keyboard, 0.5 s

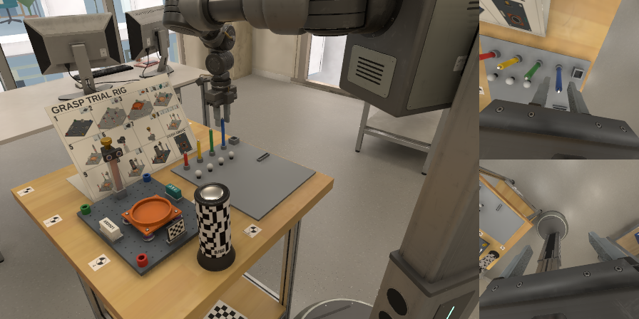R 500 112 987, 0 100 0, 94 0 34, 110. L -66 480 1037, 0 100 0, 66 0 75, 34. Base. Camera 601, -1 53 85, 100 1 0

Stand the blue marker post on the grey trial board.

L> f7
